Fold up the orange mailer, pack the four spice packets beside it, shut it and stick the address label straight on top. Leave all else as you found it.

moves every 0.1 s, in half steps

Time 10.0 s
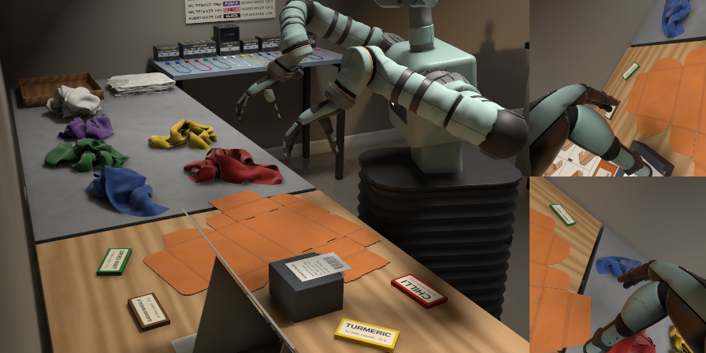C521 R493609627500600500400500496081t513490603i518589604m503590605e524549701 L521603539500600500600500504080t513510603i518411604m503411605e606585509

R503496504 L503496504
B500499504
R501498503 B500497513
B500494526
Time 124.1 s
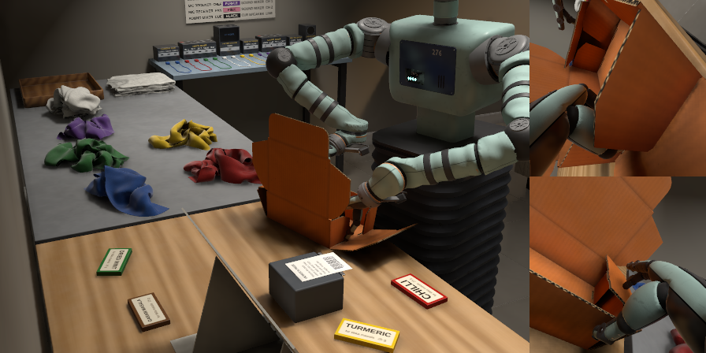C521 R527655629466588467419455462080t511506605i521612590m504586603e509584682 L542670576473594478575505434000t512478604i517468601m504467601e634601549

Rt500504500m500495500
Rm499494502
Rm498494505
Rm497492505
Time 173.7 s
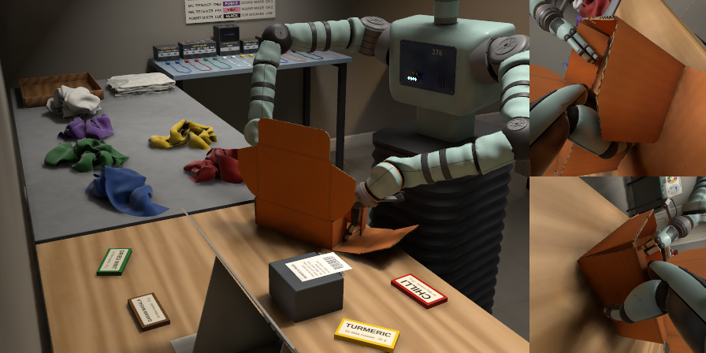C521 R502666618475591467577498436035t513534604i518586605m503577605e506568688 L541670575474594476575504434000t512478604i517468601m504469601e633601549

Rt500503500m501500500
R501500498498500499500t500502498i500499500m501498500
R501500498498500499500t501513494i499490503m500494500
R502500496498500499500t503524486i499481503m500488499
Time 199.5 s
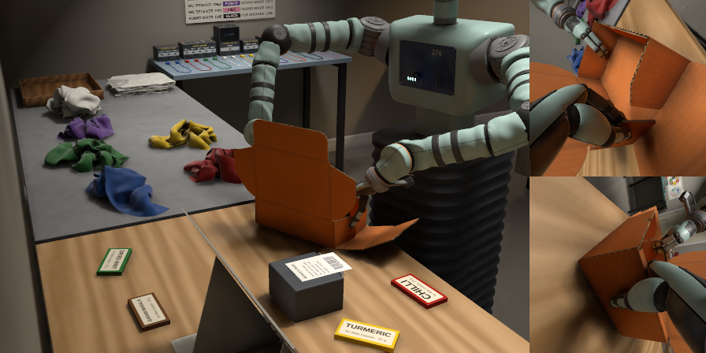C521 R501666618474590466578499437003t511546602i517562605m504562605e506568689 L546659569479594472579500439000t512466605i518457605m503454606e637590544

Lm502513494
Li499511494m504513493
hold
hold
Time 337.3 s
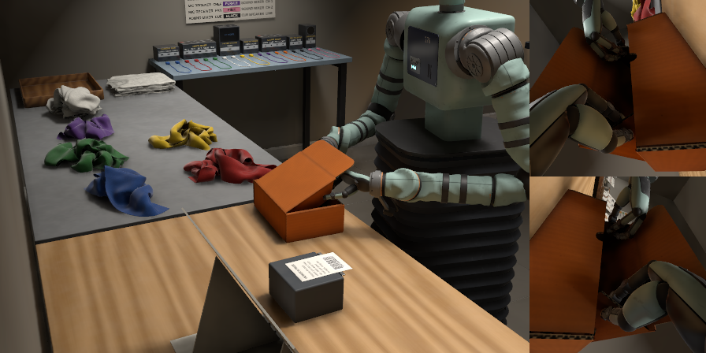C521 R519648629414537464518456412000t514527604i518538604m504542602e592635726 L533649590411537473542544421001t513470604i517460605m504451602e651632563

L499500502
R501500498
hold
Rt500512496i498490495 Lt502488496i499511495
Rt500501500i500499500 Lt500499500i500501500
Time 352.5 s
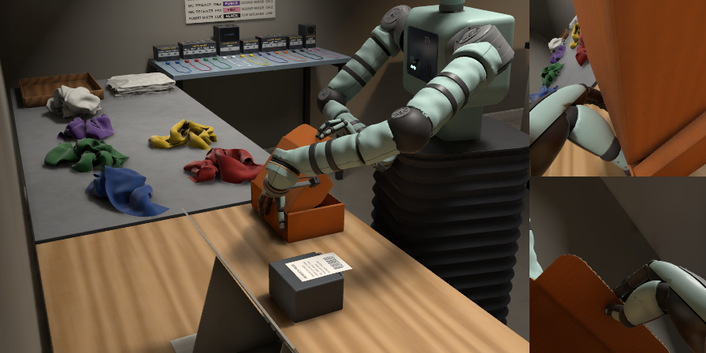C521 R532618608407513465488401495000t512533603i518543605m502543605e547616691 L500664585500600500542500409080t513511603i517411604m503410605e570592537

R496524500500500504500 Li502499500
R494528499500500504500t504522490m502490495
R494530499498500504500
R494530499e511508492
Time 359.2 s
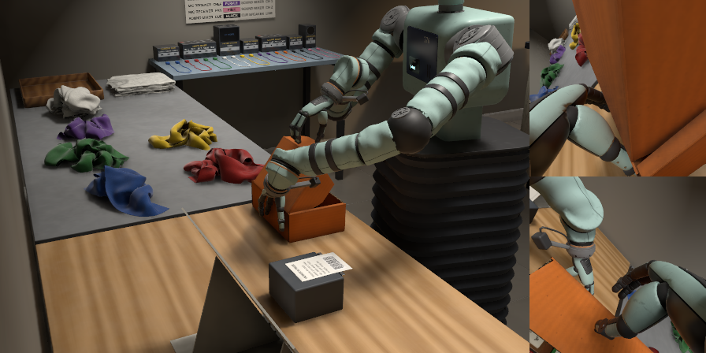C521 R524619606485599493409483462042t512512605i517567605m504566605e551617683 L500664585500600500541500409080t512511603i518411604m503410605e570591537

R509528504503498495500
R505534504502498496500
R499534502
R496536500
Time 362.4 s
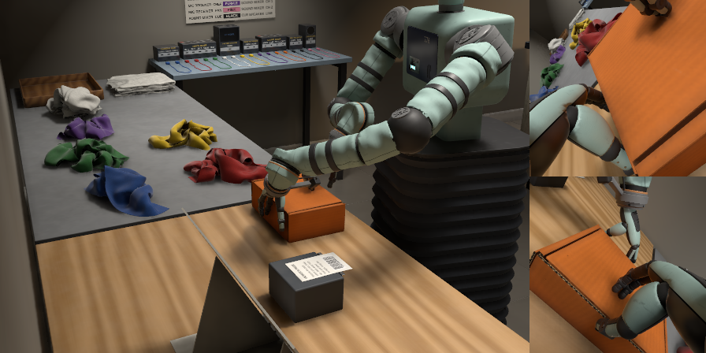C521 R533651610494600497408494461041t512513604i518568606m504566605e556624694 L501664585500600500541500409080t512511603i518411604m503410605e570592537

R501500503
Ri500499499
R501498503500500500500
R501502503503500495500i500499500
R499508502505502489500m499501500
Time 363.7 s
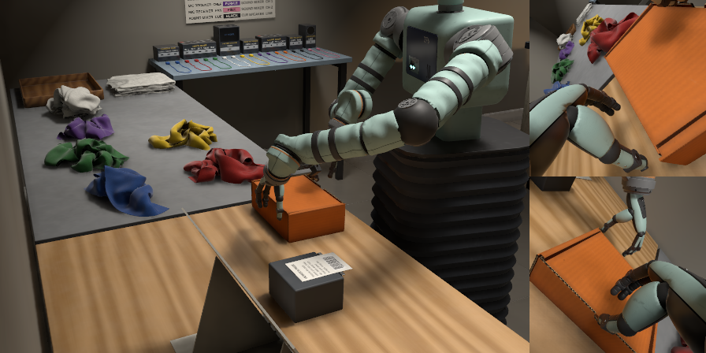C521 R534644612499600499411499454025t513523603i518558604m504563605e557625693 L500653579498600499548500412065t513500605i517423606m504420605e571586532

R477456564498460508500t500496500i500502500m500499500e446464592 L543434445496476514500t500488500i500511500m500512500
R461460594498452508500e443448632 L566436434495474515500t500488500i500511500m500512500
R453468602499448511500 L577448430497472516500t500488500i500511500m500512500
R453476593500448509500 L577462430499468517500t500496500i500502500m500501500
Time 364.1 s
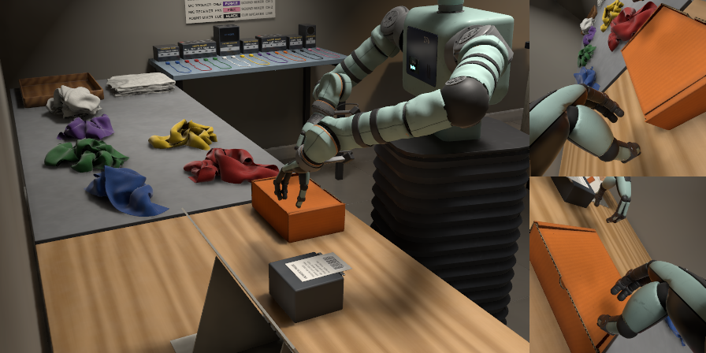C521 R525637631491600497434492426033t513517604i518563605m504563605e547614718 L513641564485599494565505424038t512486605i517436606m504435606e589572517

R458482575500456504500t500497501 L570478431502460519500t501484497i500509498m500505498
R462486557502466501500 L561488436510454522500t500498500i500503500m500505500
R464490549502470501500 L556494440512454526500t500497500i500504500m500503500
R466492546502470501500 L555496439512452526500t501485496i500512498m500507499
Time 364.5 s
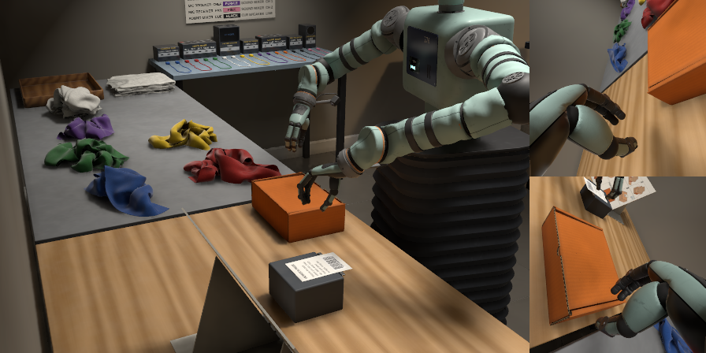C521 R517634643491599496456492411036t513515605i518563605m504563605e545602737 L525638550471595494584523451028t513480604i517441605m504438605e613569510

R468494545503470499500 L552496440512450526500t500498500i500502500m500501500
R469494543504470500500 L549496441512450527500t500505501i500496500e622582522
R469494538504470502500 L548496440512448527500
R471494533502470501500 L547498438510446527500
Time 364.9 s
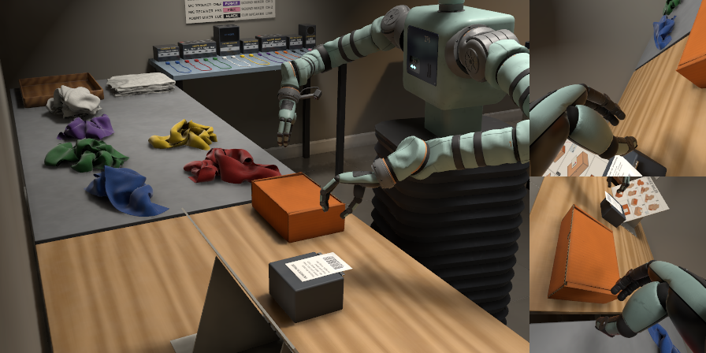C521 R510634652491600496478494403036t513515605i518563605m504563605e545592744 L535637538456589490589543487028t513480604i517440605m504439605e638583513

R474496528503472499500 L546500440510446527500
R474494523504472500500 L543502441510446527500
R475496515504470502500 L540502443510446527500
R478498510502472501500 L537502449511450525500
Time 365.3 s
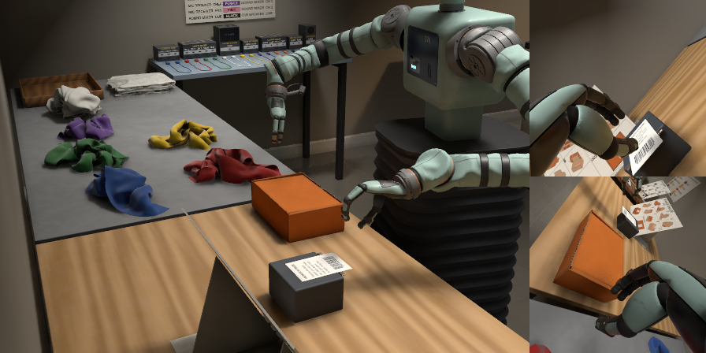C521 R504633656492600496500496400036t513515605i518563605m504563605e543588744 L543636525445581479577559524030t513482605i517439605m504439605e657605530

R487496505502482501500 L525504470507468514500
L511504490500486504500
hold
R504498502
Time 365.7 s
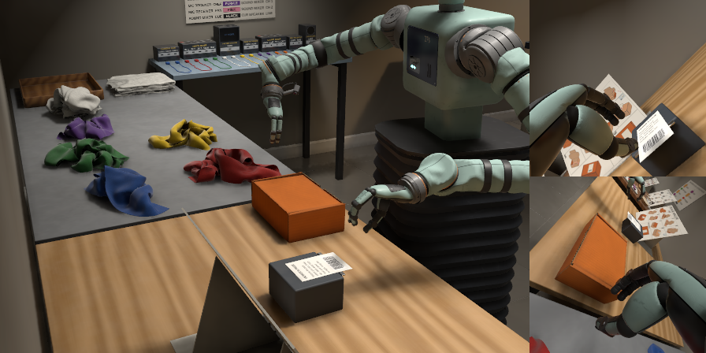C521 R503633656492600497505497400036t513515605i518563605m504563605e541588742 L545637523444579475572561532030t513482605i517439605m504439605e660613539

L503498499
hold
L501512498497500507500
L497540496490498522500
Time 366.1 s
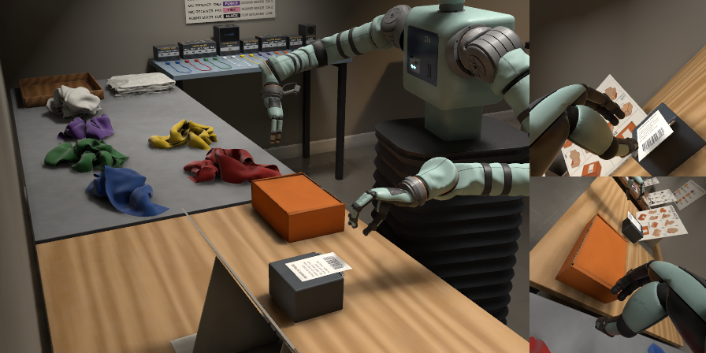C521 R503633656492600497505497400036t513515605i518563605m504563605e542588743 L544639522441576473569565531030t513482605i517439605m504439605e660615542

L492554494486498531500
L489552495485500533500
L486550496486500526500
L482546496490500517500
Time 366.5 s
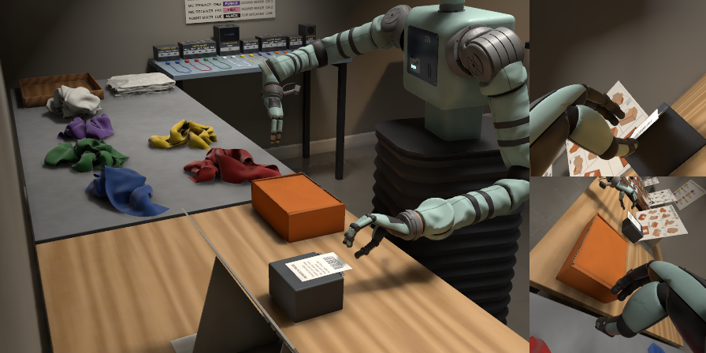C521 R503633657492600497505497400036t513515605i518563605m504563605e542588742 L541651520426558466553581524030t513482605i517439605m504439605e650634573

L478534494494500513500
L476518491498500510500e441518532
L478506490e458510509
R503496499 L479500488e474504494
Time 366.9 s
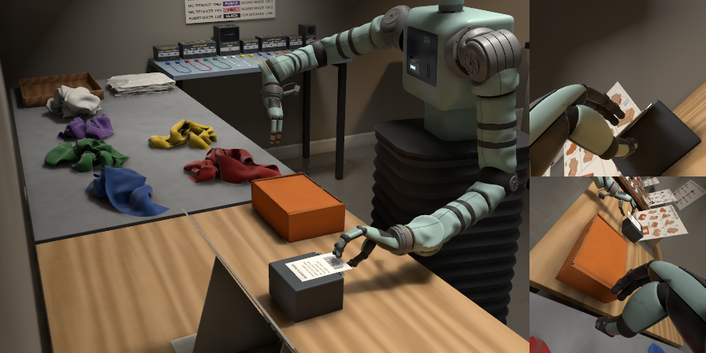C521 R503633656492600497505497400036t513515605i518563605m504563605e541588743 L535655518423553465549585522030t513482605i517439605m504439605e637638582

L485496491e483502490
Le494500495
hold
hold
hold
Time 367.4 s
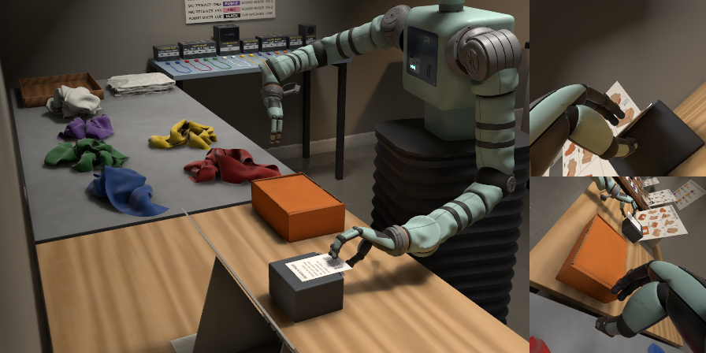C521 R503633656492600497505497400036t513515605i518563605m504563605e541588743 L534654517423553465549584522030t513482605i517439605m504439605e635638581

hold
hold
L503498499
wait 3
Lt500494500i500504500m500505500
hold
Lm500505500
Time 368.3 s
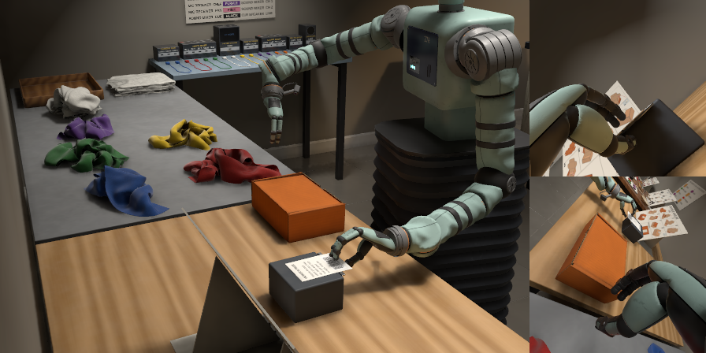C521 R503633656492600497505497400036t513515605i518563605m504563605e541588743 L534655517423554465549584522021t513477605i517442605m504443605e635638581

Lt500495500i500504500m500505500
Lm500505500
Lt500496500i500504500m500505500
Lt500495500i500504500m500505500
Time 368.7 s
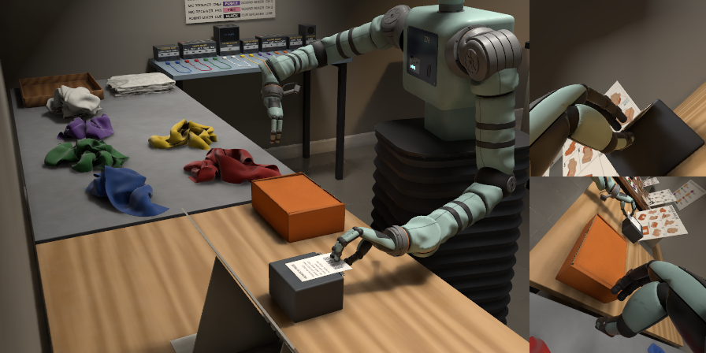C521 R503633656492600497505497400036t513515605i518563605m504563605e541588743 L534655517423554465549584522012t513473605i517446605m504449605e635638581

Li500504500m500505500
Lt500495500i500504500m500505500
Lt500495500i500504500m500505500
Lt500495500i500504501m500500499
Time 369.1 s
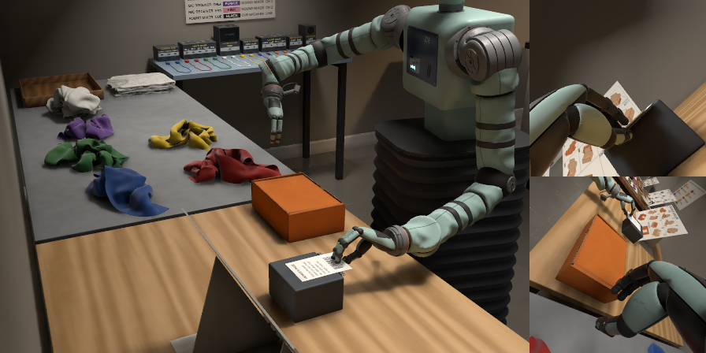C521 R503633656492600497505497400036t513515605i518563605m504563605e541588743 L534654517423553465549585522004t513469605i517451605m504453606e635638581

L501498498t500494499i500504500m500500499
Lt500499499i500506500
Lt500495498i500504498m500503499
Lt500490496i500507497m500505498
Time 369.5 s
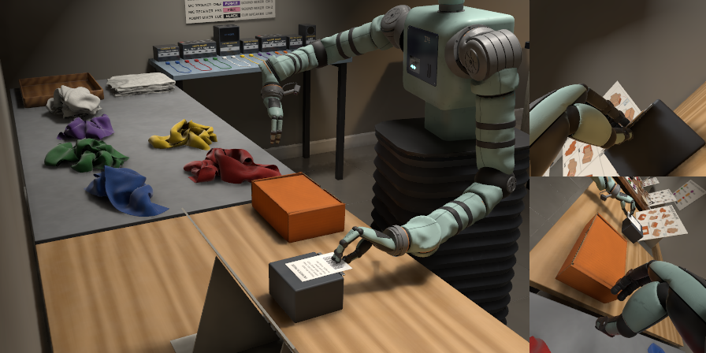C521 R503633657492600497505497400036t513515605i518563605m504563605e541588742 L534654517423553465549585522001t513468605i518454606m503453605e635638581

Lt501482493i499509495m500506498
Lt501482493i499510496e506500492
Lm500507497e517496477
L501502498500500500500t502486495i500511496e522494466
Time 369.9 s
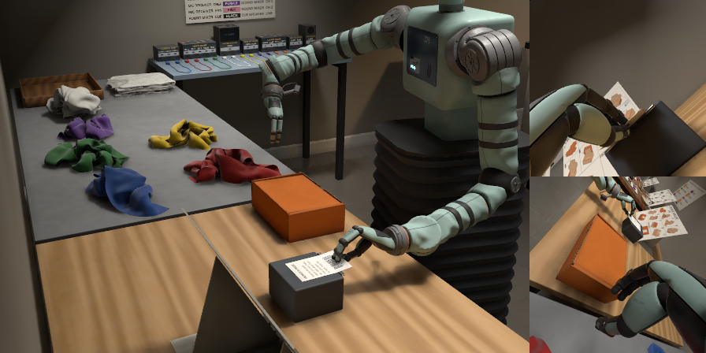C521 R503633657492600497505497400036t513515605i518563605m504563605e541588743 L534654517423553464548585522000t512463604i517454605m503453605e637638578

Le522492466
Le519492469
Li499511495e516492470
Le515492472
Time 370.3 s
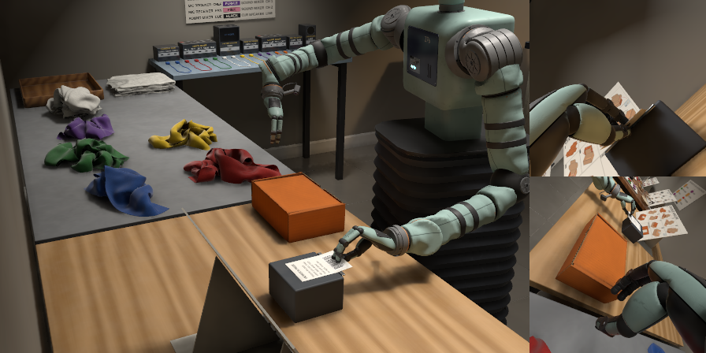C521 R503633657492600497505497400036t513515605i518563605m504563605e541588742 L534654517423552464548585522000t513464604i518454605m503453605e641636572

Le513492471
Le513490471
Le512490470
L500502500e513488468
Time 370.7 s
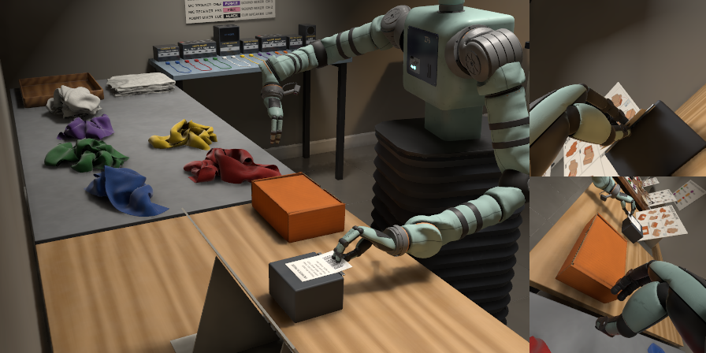C521 R503633657492600497505497400036t513515605i518563605m504563605e541588742 L534654517423552464548585522000t513464604i518454605m503453605e644635566

Le513486462
Le511482457
Lm501508496e510476450
Le509470438
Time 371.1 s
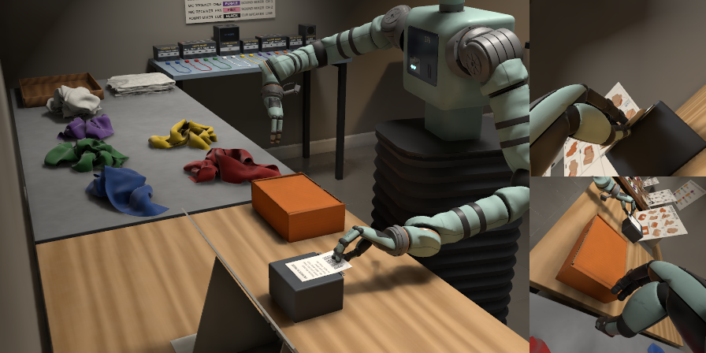C521 R503633656492600497505497400036t513515605i518563605m504563605e541588742 L534654517423552464548585522000t513464604i518454605m503453605e646631557

Le506468439
L504500502
L507494503
L515484507e519494502
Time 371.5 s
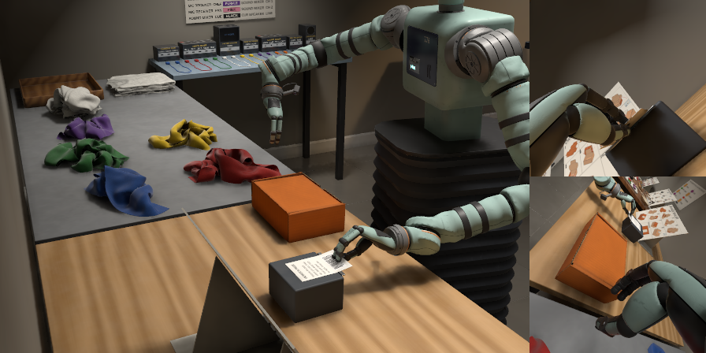C521 R503633656492600497505497400036t513515605i518563605m504563605e541588742 L534653517423553464548585522000t513463604i518454605m503453605e647627549

L525472512
L539456516
L541446517
L543438518
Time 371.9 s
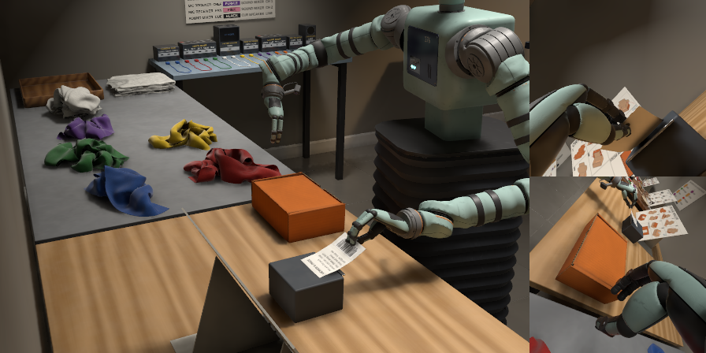C521 R504633656492600497505497400036t513515605i518563605m504563605e542588743 L542644520423553464549585522000t513463604i518455605m503455604e656625554

L540434519e544498543
L529444522
L513458533
L495470553
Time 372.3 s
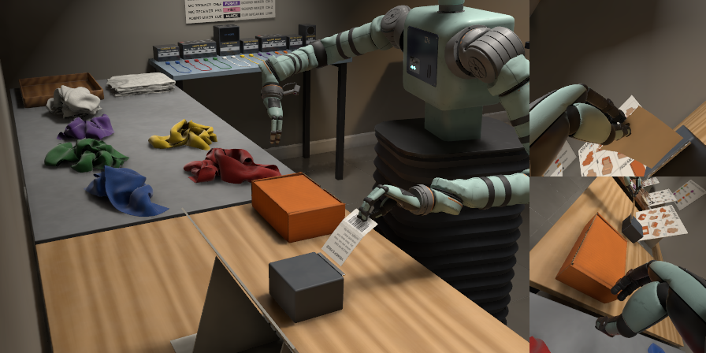C521 R503633656492600497505497400036t513515605i518563605m504563605e541588742 L547634527423554464549584522000t513463604i518455605m503455604e663626563

L482478577
L472482599
L466484616
L463488631e464532567
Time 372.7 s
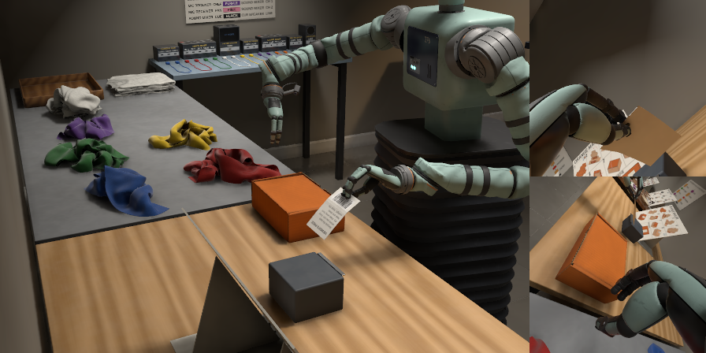C521 R503633656492600497505497400036t513515605i518563605m504563605e541588742 L540631550424553464548585522000t513463604i518455605m503455604e660629568

L461488636e459530565
L462490634e453524531
L467494628e446522508
L474498618e443520504
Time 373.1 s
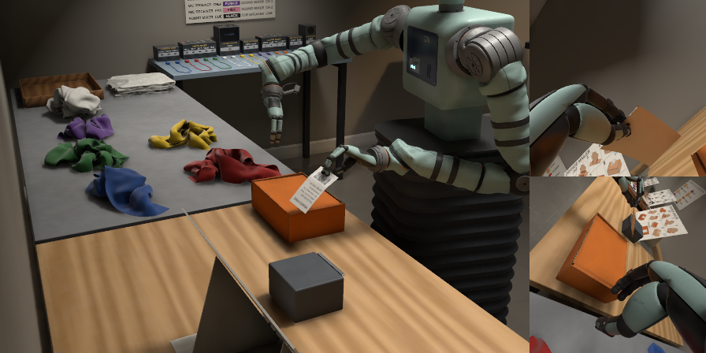C521 R503633657492600497505497400036t513515605i518563605m504563605e541588742 L532630579424553464548585522000t513463604i518455605m503455604e649635578

L478500609e440518505
L478504604e437516508
L480506605e432514513
L482508604e434510522
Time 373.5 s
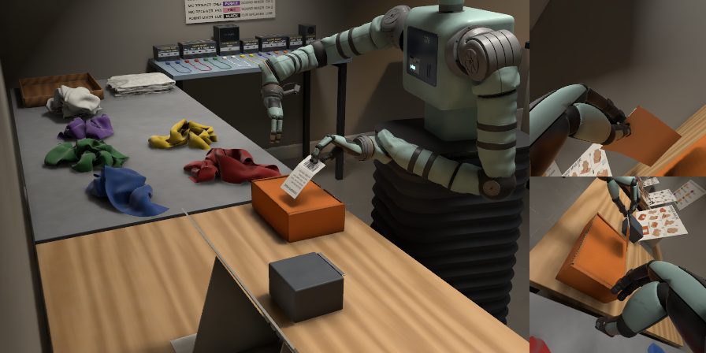C521 R503633657492600497505497400036t513515605i518563605m504563605e541588743 L528631603423553464548585522000t513463604i518455605m503455604e635638581

L486508588e452506537
L493504548
L500500513
hold
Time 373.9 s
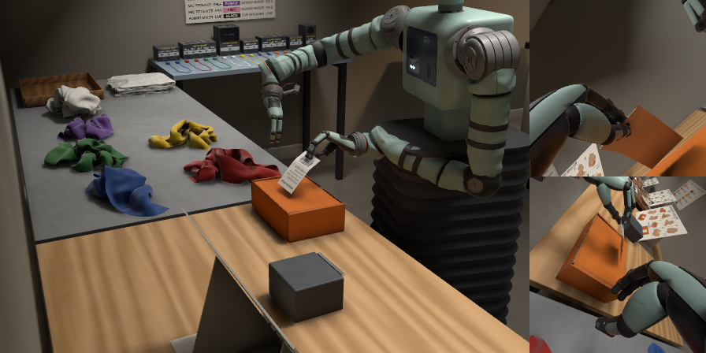C521 R503633657492600497505497400036t513515605i518563605m504563605e541588743 L526632612423553464548585522000t513463604i518455605m503455604e629639586

hold
hold
hold
R501498498 L501498498
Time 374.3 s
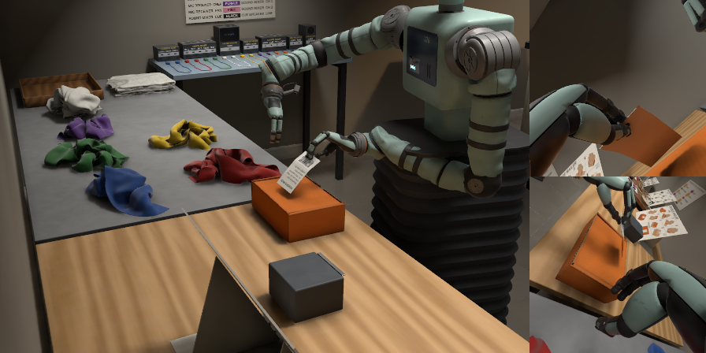C521 R503633657492600497505497400036t513515605i518563605m504563605e541588743 L526632612423553464549585522000t513463604i518455605m503455604e629639586

R502498496
hold
Lt500487494i499511495m501506497
hold
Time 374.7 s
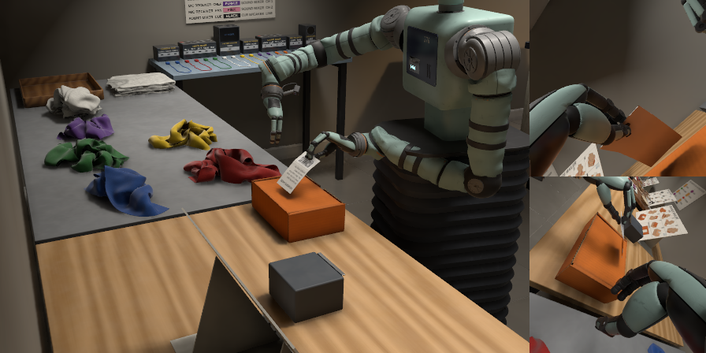C521 R503633656492600497505497400036t513515605i518563605m504563605e541588742 L526632612423553464549585522000t513463604i518455605m503455604e629639586

hold
R495500487501496498500 L499500506498502499500
R486504469502492496500 L495502515496506498500
R484506459502492496500 L492504518496506498500
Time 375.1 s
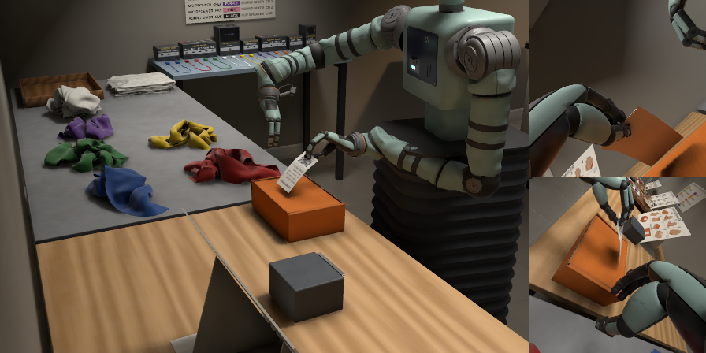C521 R501634652494600497509498400036t513515605i518563605m504563605e539589738 L525633614423553465550585519000t513464604i519456605m504455604e628639586

R487506457503490499500 L493506515496506498500
R493506457503490499500 L498510510496504498500
R499504460501492498500 L501512503497504501500
R502504461501494498500 L502516501
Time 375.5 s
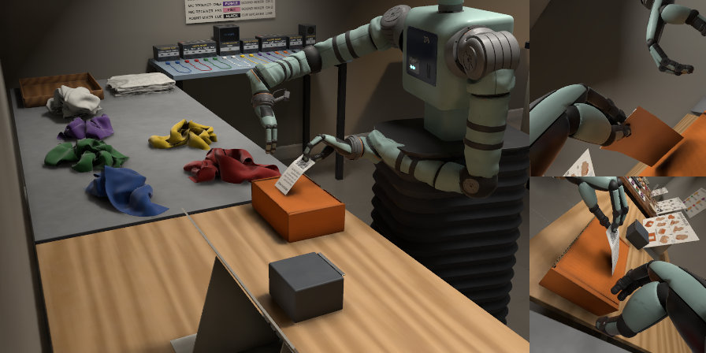C521 R499636643496600498516499401036t513515605i518563605m504563605e535590728 L524636616422553466551585515000t513464604i519456605m504455604e627639586

R504504462501496498500 L503522499
R504504462501496498500 L503526499501500498500
R506504463501494498500 L503530499
R506504463501494498500 L503530499
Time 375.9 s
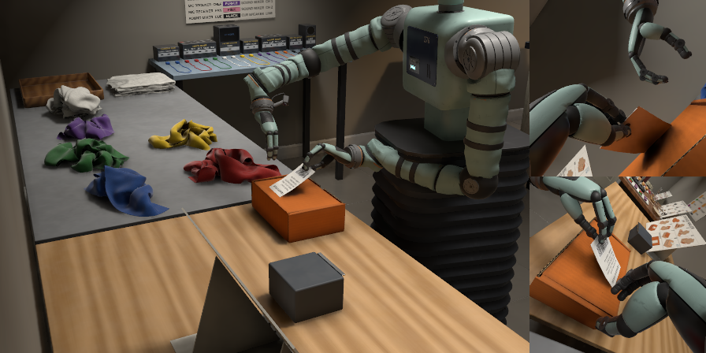C521 R500638635498600499520499402036t513515605i518563605m504563605e532591720 L524643616422553466551585516000t513464604i519456605m504455604e627639585

R505502460500494500500 L503528499
R505504460502494501500 L503526499
R505506460503494499500 L503522499
R507506457501496498500 L502516501
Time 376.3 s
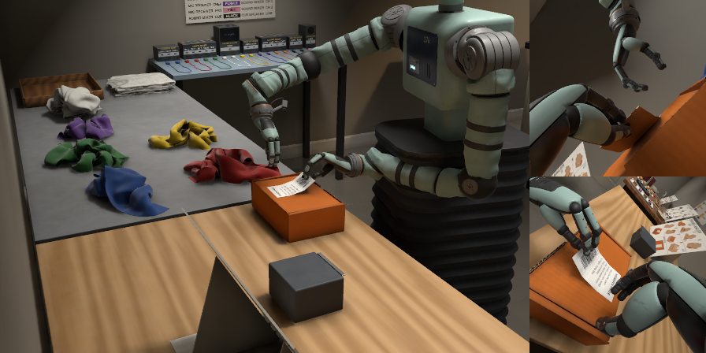C521 R500640626500600500524500403036t513515605i518563605m504563605e530592711 L524648616422553466551585516000t513464604i519456604m504455604e626639584

R509508456501496498500 L502508501
R516512448
R523518440
R527522442
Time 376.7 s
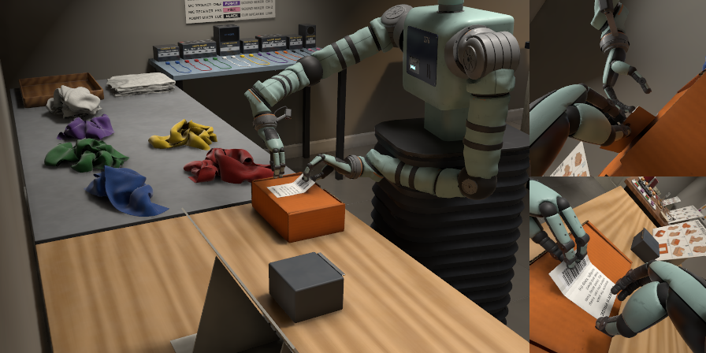C521 R504644614501600501526500403036t513515605i518563605m504563605e530593700 L524649616422553466551584516000t513464604i519456604m504455604e626639584

R525526450
R519528469
R510530489
R503526499
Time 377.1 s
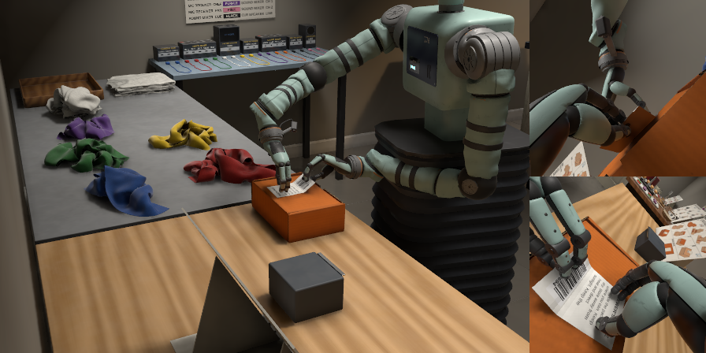C521 R507651609500600501525500403036t513515605i518563605m504563605e533597693 L524649616422553467551584516000t513464604i519456604m504455604e626639584

R502518501
R502510501
Rm500501501
R501508503500500500500t500501500i500501501 Lt502486495
